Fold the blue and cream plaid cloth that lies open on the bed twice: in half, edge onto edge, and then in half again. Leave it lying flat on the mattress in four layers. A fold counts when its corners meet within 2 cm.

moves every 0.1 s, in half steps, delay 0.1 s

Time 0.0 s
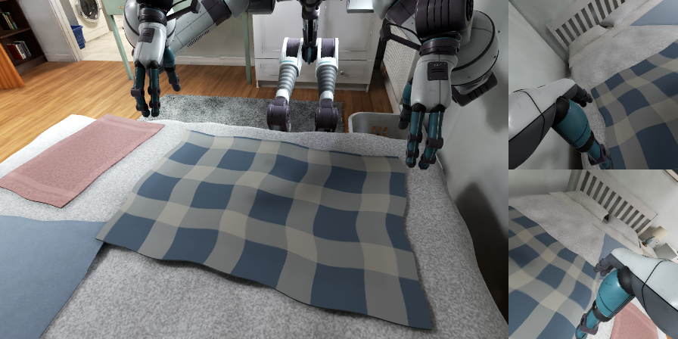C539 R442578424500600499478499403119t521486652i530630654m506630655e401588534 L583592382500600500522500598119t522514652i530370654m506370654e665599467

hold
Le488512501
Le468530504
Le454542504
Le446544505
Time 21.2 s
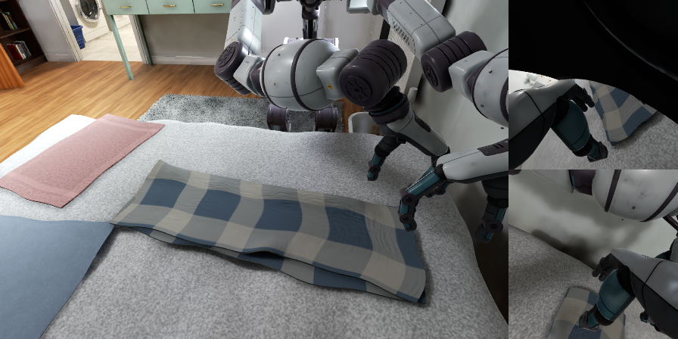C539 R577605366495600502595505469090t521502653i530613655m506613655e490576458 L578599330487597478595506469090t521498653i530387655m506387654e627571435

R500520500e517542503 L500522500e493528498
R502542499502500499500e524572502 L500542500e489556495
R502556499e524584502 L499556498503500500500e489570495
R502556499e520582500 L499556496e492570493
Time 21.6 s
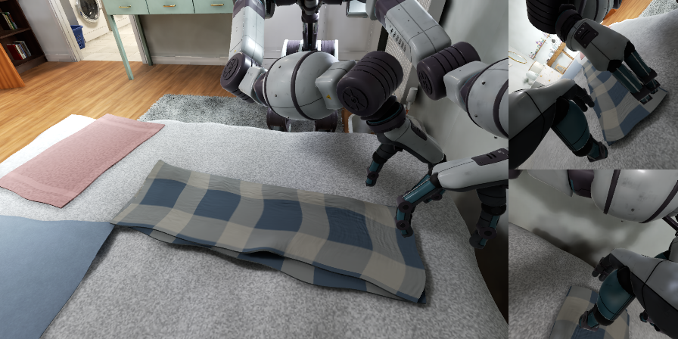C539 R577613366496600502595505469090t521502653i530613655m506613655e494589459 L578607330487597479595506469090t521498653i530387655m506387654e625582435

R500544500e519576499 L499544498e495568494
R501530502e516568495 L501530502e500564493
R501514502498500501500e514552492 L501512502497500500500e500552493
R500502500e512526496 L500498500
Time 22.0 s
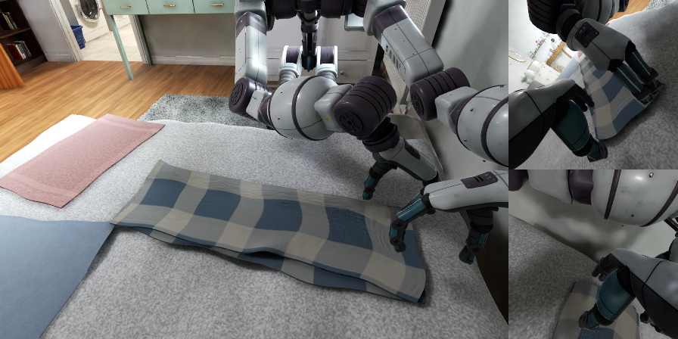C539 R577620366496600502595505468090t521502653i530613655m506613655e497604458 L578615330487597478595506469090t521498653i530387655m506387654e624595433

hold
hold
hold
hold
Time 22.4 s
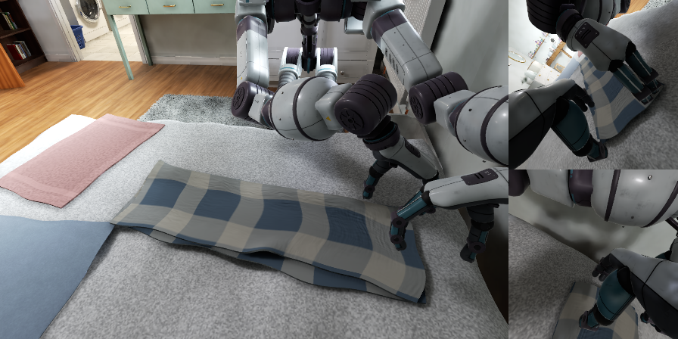C539 R577619366495600502595505468090t521502653i530613655m506613655e498605458 L578614330487597478595506469090t521498653i530387655m506387654e624595433

Le507498500
Le526488501
Le540480500
Le543476501
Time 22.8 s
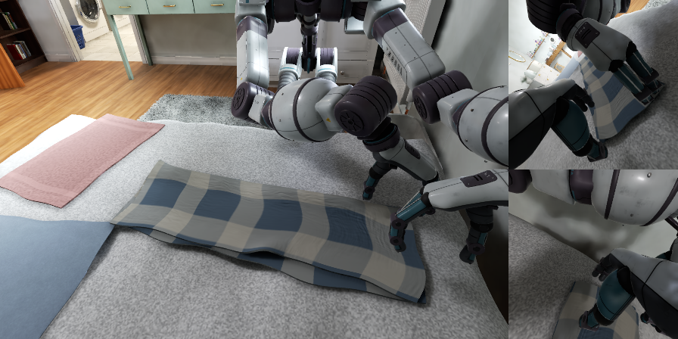C539 R577620366495600502595505468090t521502653i530613655m506613655e498605458 L578614330487597478595505469090t521498653i530387655m506387654e629593433

Le540476500
R500500500 Le540472500
Le537470500
Le534468500
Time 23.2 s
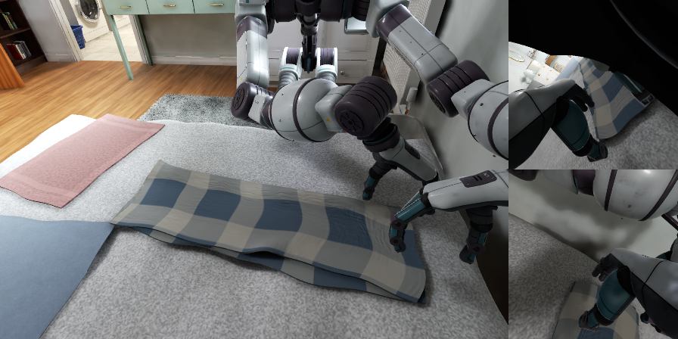C539 R577620366495600502595505468090t521502653i530613655m506613655e498605458 L578614330488597478595505469090t521498653i530387655m506387654e637587433

Le532468499
Le530466500
Le527464500
Le524464499
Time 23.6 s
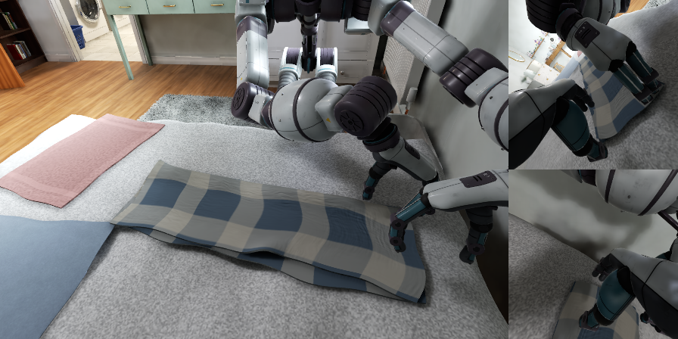C539 R577620366495600502595505468090t521502653i530613655m506613655e498605458 L578614330487597478595505469090t521498653i530387655m506387654e644579433

Le523464498
L502500499e522462499
Le517464500
Le514464499
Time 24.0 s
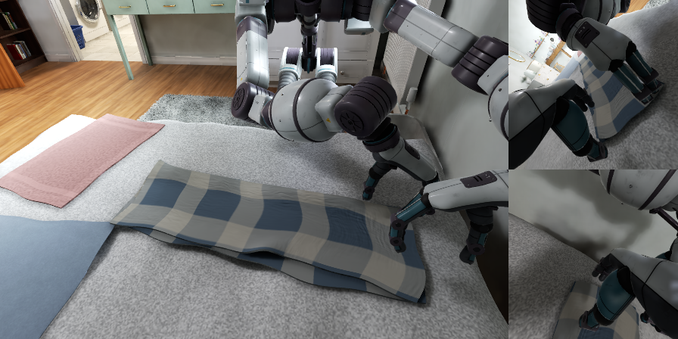C539 R577620366495600502595505468090t521502653i530613655m506613655e498605458 L578614330487597478595505469090t521498653i530387655m506387654e648572432

hold
hold
L500502500
hold
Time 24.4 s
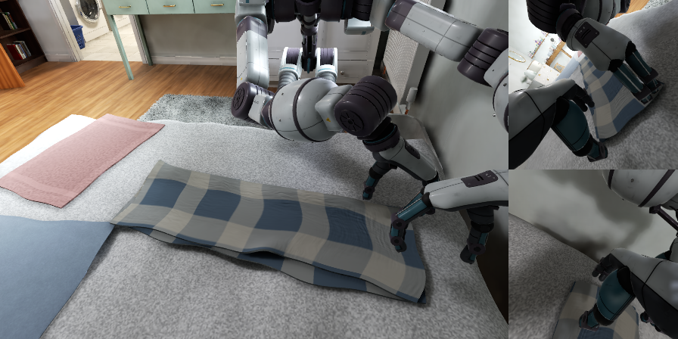C539 R577620366495600502595505468090t521502653i530613655m506613655e498605458 L578614330487597478595506469090t521498653i530387655m506387654e649569432

hold
hold
Re477482492
Re458468486
Re451460484
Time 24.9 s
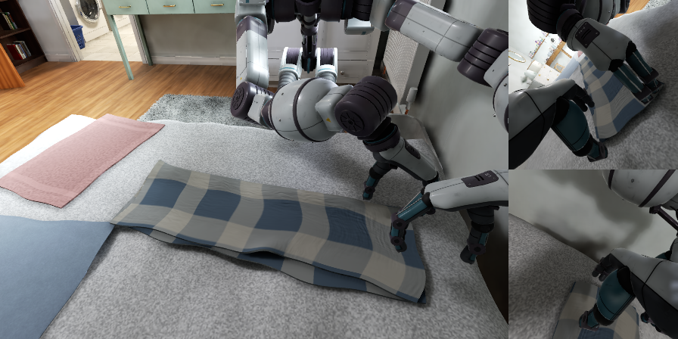C539 R577620366495600502595505469090t521502653i530613655m506613655e494601457 L578614330487597478595506469090t521498653i530387655m506387654e649569432

Re452458486
Re455456486
Re458454486
Re462452488
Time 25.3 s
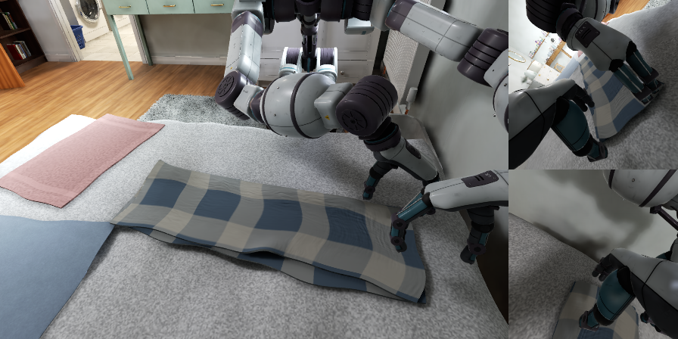C539 R577620366495600501595506469090t521502653i530613655m506613655e485592454 L578614330487597478595506469090t521498653i530387655m506387654e649569432

Re474464492
hold
hold
hold
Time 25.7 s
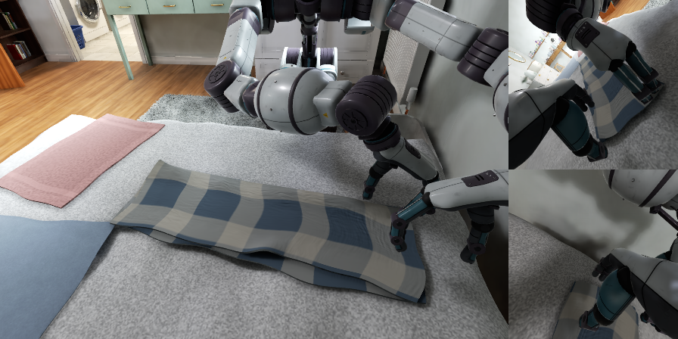C539 R577620366495600502595505469090t521502653i530613655m506613655e481587453 L578614330487597478595506469090t521498653i530387655m506387654e649569432

hold
R500500500
R498518501
R495540504
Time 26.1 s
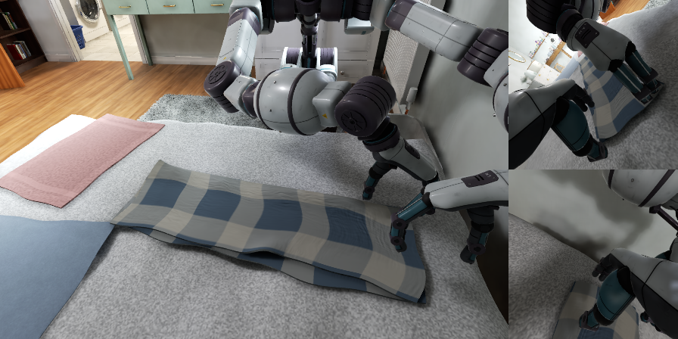C539 R577621366495600502595505469090t521502653i530613655m506613655e481588453 L578614330487597478595506469090t521498653i530387655m506387654e649569432

R494550505
R497546502
R501536502
R501532502
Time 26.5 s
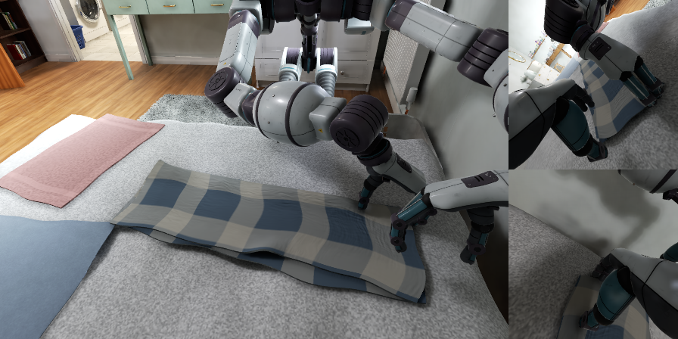C539 R576630367495600502595505469090t521502653i530613655m506613655e481593455 L578614330487597478595506469090t521498653i530387655m506387654e649569432

R500524500
R498516501t501501500
Rt502501500m500502501
R498512501
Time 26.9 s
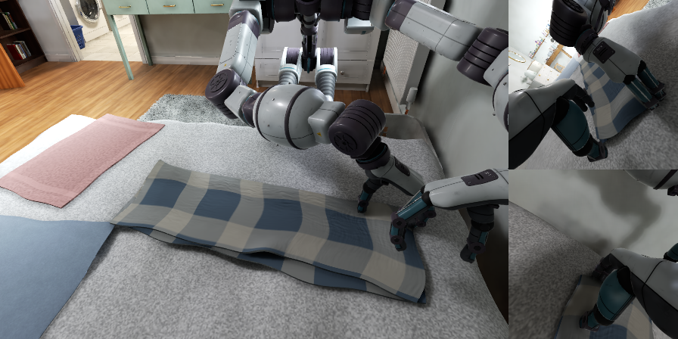C539 R576631367496600500595504469090t520502653i530613655m506612654e481594456 L578614330487597478595506469090t521498653i530387655m506387654e649569432

R498512501m500503501
Rt502502500
hold
Rm500503501
R500512500t502501500
Rt503501500
hold
Rm500504502
Rt502502501
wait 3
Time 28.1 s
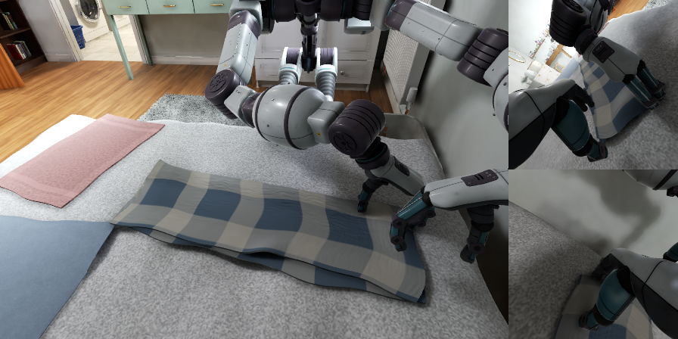C539 R576631367496600500595504469089t522503653i530613655m506612655e480594456 L578614331487597478595506469090t521498653i530387655m506387654e649569432

R501512502503498500500t501501500i500499500m499502501
R503512500t500501500m500501500
R504512499t500509501i500494501m500497500
R507512500t500521500i500487500m500494499
R507510500t501533498i500480499m500490499
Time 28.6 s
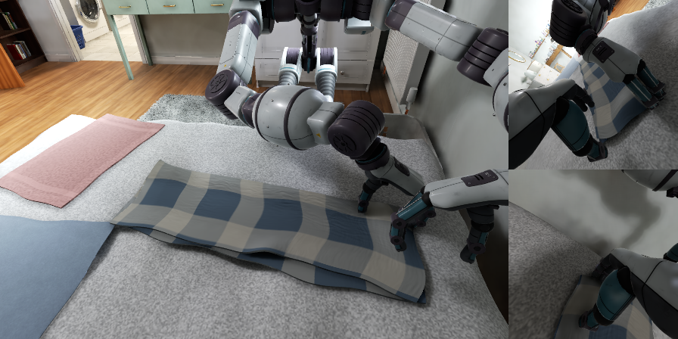C539 R577631367497600501595503469085t521504654i530610655m506610654e481595455 L578614330487597478595506469090t521498653i530387655m506387654e649569432

R506512498t502533496i500481498m501489499
R506512498t502527495i500483498m501487499
R504510499t501516497m500487500
R504510499t501506499i500491499
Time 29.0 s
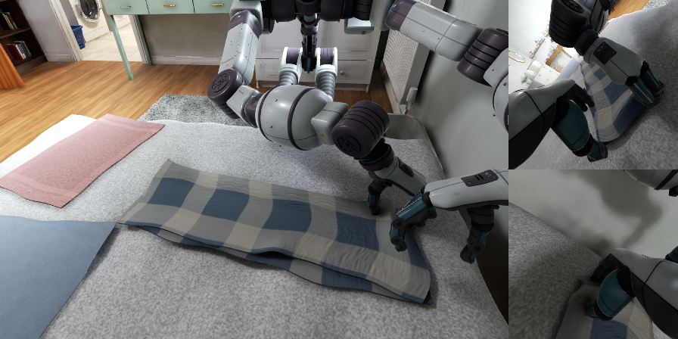C539 R578631366496600501595504470044t522531651i530592654m506599653e483594455 L578614330487597478595506469090t521498653i530387655m506387654e649569432

R503510498t501501500i500496499m500494500
R503510498t500498500i500500501m500497500
R503510498t500490501i500507501m500502501
R503510498501502502500t500494501i500504501m500499501
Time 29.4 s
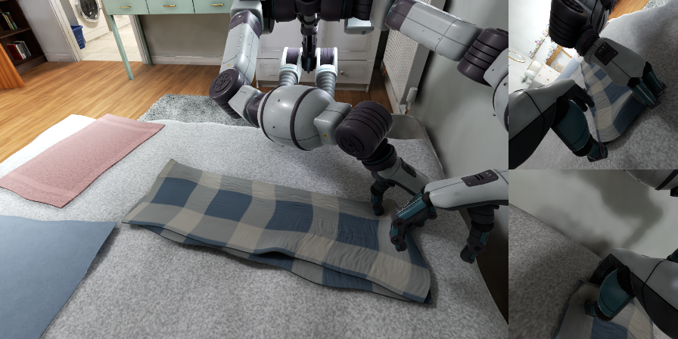C539 R579631366496600501595504470044t522528652i530590654m506594653e484594455 L578614330487597478595506469090t521498653i530387655m506387654e649569432

R503510498t500492501i500506500m500502501
R503510498t500495501i500499500m500500501
R503512498503500500500i500499500m500501502
R503512498t500497501i500500501m500502502
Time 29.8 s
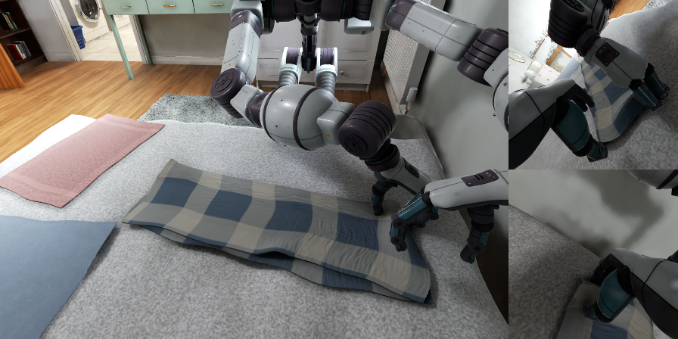C539 R581631366496600501595505469051t521523653i530595655m506592653e486593454 L578614330487597478595506469090t521498653i530387655m506387654e649569432

R503512498t500503500i500499500m500502501
Rt500509499i500496499m500501500
Rt500508499i500496499
Ri500498500
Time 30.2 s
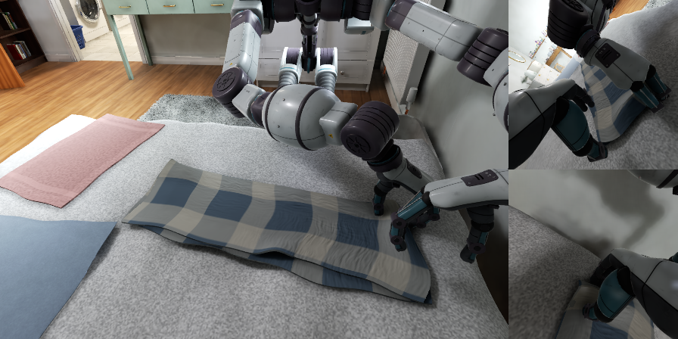C539 R581631365495600502595505469048t521522653i530592654m506590653e486593454 L578614331487597478595506469090t521498653i530387655m506387654e649569432

Rt500505500i500501500m500501501
R500510500t500504500
R500510500500500500500t500503500
Ri500501500
hold
R499512498t500502500m500502501
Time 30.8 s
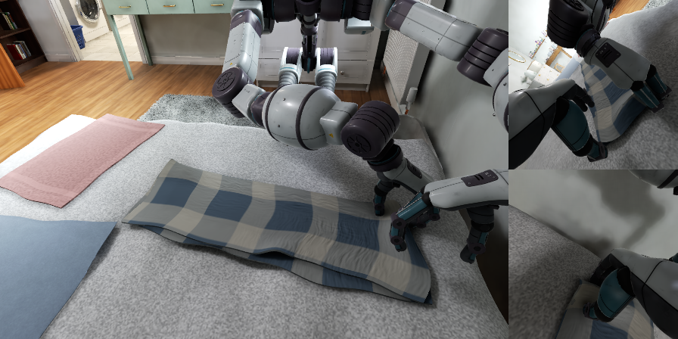C539 R581631365495600502595505469048t521523653i530592654m506591653e486593454 L578614331487597478595506469090t521498653i530387655m506387654e649569432

hold
R500512497t501507499i500498500m500500501
R504512495t501514498i500493499m500498500
R505512496t502524495i500487498m500495499
R506512498501500502500t503533491i500483496m500491498
R508512497t503532491i500484496m500491498
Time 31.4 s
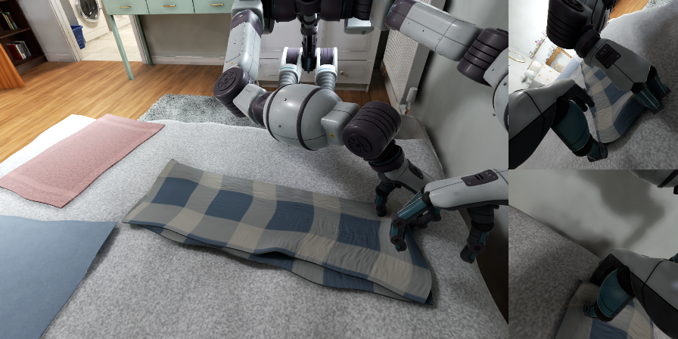C539 R582632365495600502595506469038t521529652i530586653m506589653e488592454 L578614330487597478595506469090t521498653i530387655m506387654e649569432

R508512497i499485497m500491499
R506510498501500502500t502525493i499485497m500492499
R506512498i499485496m500492499
R508512497501500502500t503527492i500484496m500491499
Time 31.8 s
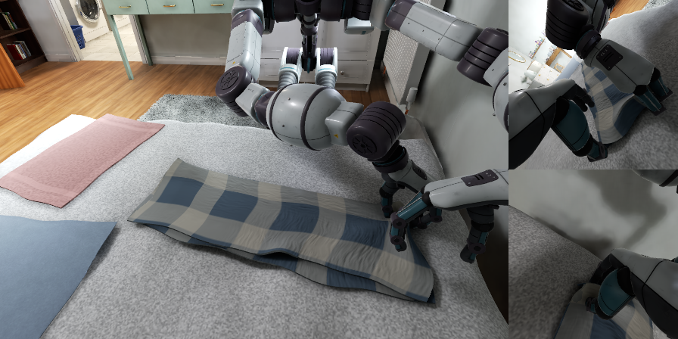C539 R583632364493600502595507470026t521536652i530583654m506583652e490591453 L578614330487597478595506469090t521498653i530387655m506387654e649569432

R508512497t504527491i500483495
R508512497501502502500t504527491i500482495m500492498
R508512497502502503500t504528491m500492498
R508512497502500503500
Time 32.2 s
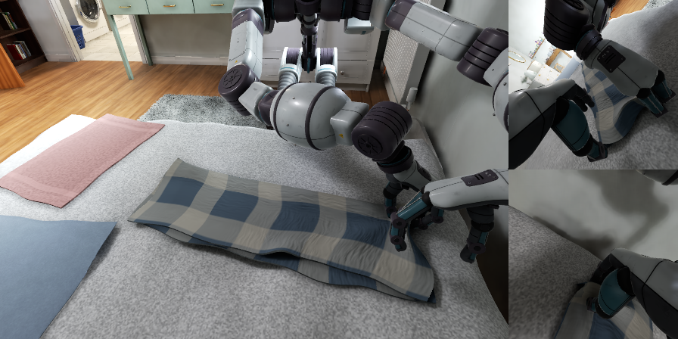C539 R584632364492600503595509469024t520536652i530581654m506580653e493590452 L578614331487597478595506469090t521498653i530387655m506387654e649569432

R509512498t505529491i499483495
R506512498501500502500i499483495m500493498
Rt506530490
Ri499482494m501493498
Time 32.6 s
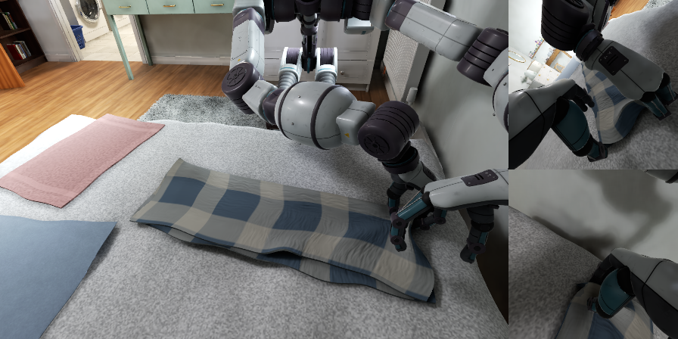C539 R586632364489599504595511470022t518537652i530580654m506578653e495589452 L578614331487597478595506469090t521498653i530387655m506387654e649569432

R500512500t506530490
hold
Rm500493498
R502502499500500500500
R500504500
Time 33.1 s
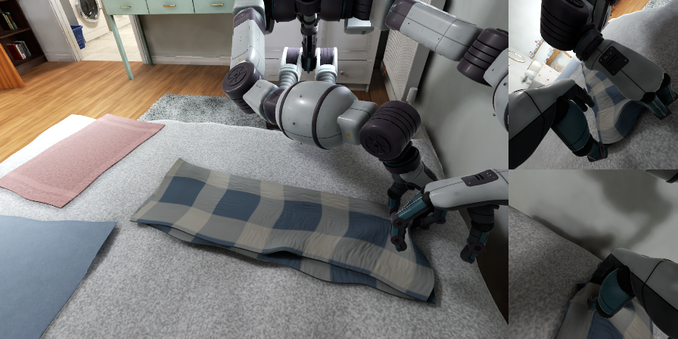C539 R586631364489599504595511470021t518537652i530580654m506578653e495588452 L578614330487597478595506469090t521498653i530387655m506387654e649569432

R500510500t506530490i500481494e492496499
Rm500493498e489490498
R500508500502502499500
R499506498t507529490e490490497
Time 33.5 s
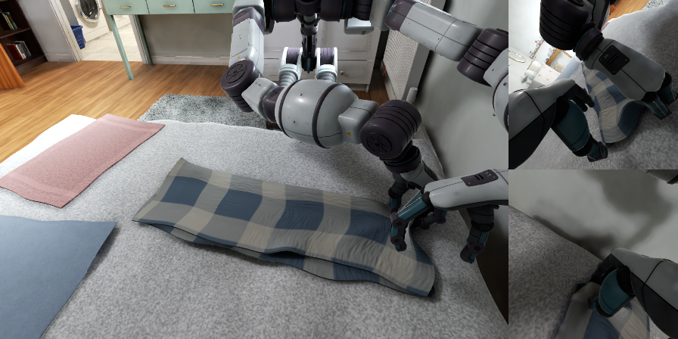C539 R586631364489599504595511470020t518539652i530580654m506577653e494586451 L578614330487597478595506469090t521498653i530387655m506387654e649569432

R499504498i499481494m500492497e488486497
R499502498t507530490e489486498
R500502500e490486497
R500500500i499480494e490486497
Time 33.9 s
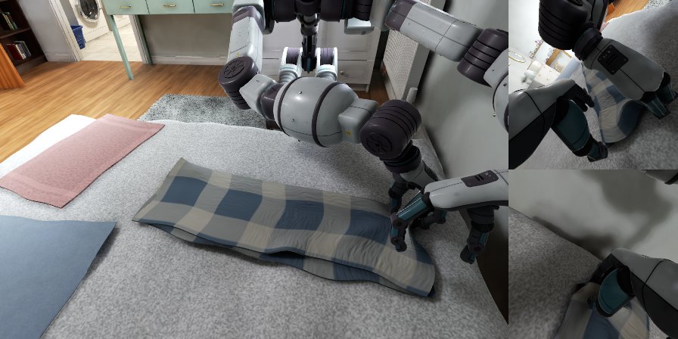C539 R586631364489599504595511470019t518539652i530580654m506577653e492583450 L578614330487597478595506469090t521498653i530387655m506387654e649569432

R500500500e492486499
Rt506530489m501492497e493486498
R500502500i499480493m501491497
R499502498e493486498
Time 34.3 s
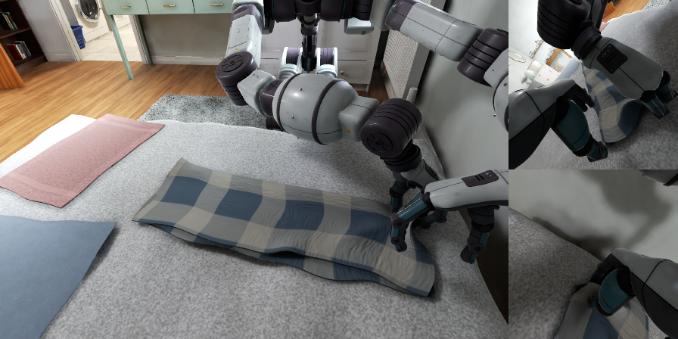C539 R586630364490599504595511470017t518540652i530579654m506577653e491580449 L578614330487597478595506469090t521498653i530387655m506387654e649569432

R497502500e490482497
R498500501e490484497
Rt506529489e493486498
R499502498t505524491m500492497
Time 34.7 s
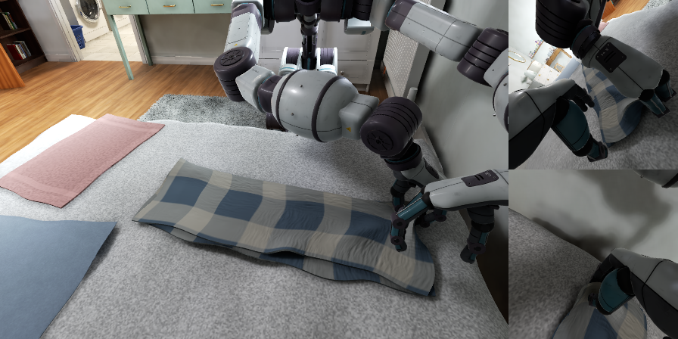C539 R586630364489599504595511470006t521547651i530572652m506575653e489576448 L578614330487597478595506469090t521498653i530387655m506387654e649569432

R499498498e494484499
R500494500e493480498
R500490500t504523491i500486495m500491497e493478498
R500488500e493478498
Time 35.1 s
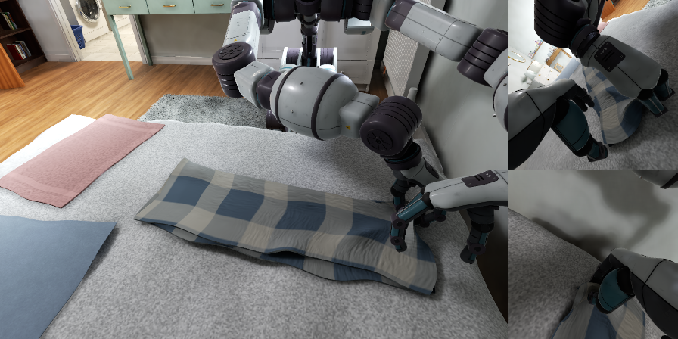C539 R586629364489599504595511470005t521548651i530572652m506574653e488572448 L578614330487597478595506469090t521498653i530387655m506387654e649569432

R500482500i499485495e495476496
R500478500t504524490m501491497e495474496
R502478499e496472498
R500482500t504525490i500485494
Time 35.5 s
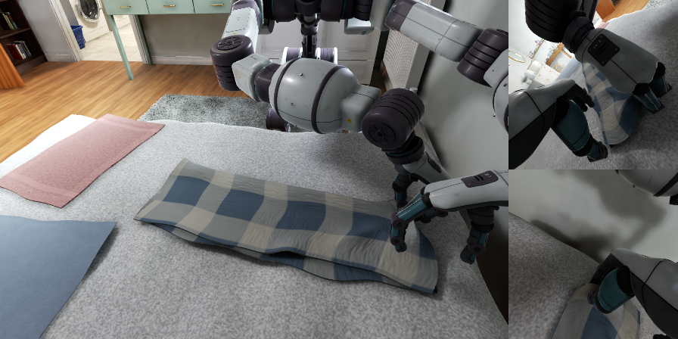C539 R586625364490599504595511470004t521547651i529572653m506573653e487567447 L578614330487597478595506469090t521498653i530387655m506387654e649569432

R500486500i500484494
R500494500
Rm500491497
Rt504526489
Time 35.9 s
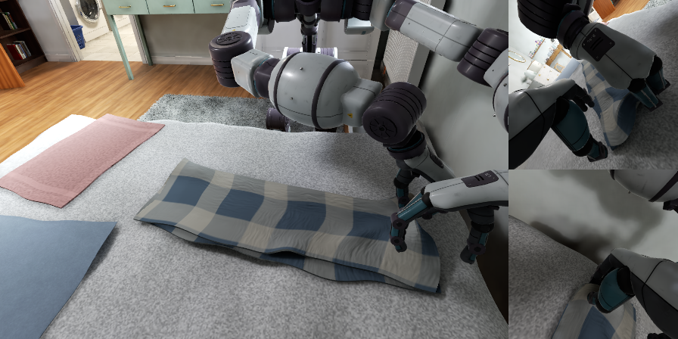C539 R585623364490599504595511470004t521547652i530571653m506572653e487565447 L578614330487597478595506469090t521498653i530387655m506387654e649569432

hold
hold
L500512503506498498500
Ri499484494 L499522506513494498500
Rt504527489 L498526504515494497500
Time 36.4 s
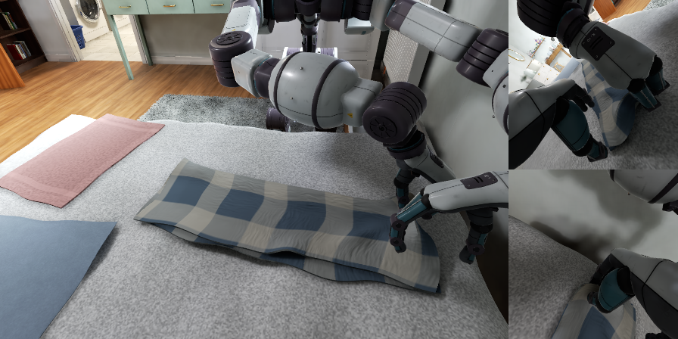C539 R586623364490599504595511470004t521547652i530571653m506572653e487565447 L578616331488598482595506471090t521498653i530387655m506387654e647569432

L500522503515494497500
Rm501491496 L498518504512496496500
Ri500483493 L498516504509496498500
L500512503504498499500
